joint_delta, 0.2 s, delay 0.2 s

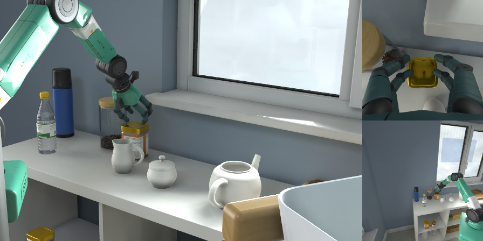R joints 40 41 94 19 8 68, 584 -422 145, 49 -35 -80, -58 -81 0, 49, tips 19 -33 147, 18 32 146, -18 31 146, -18 -32 146. Torso joints 777. Camera -1106 -274 607, 95 -17 -27, -17 -99 2

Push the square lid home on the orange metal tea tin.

R501522498557483442504t500499501i500503500m500503500r500498500
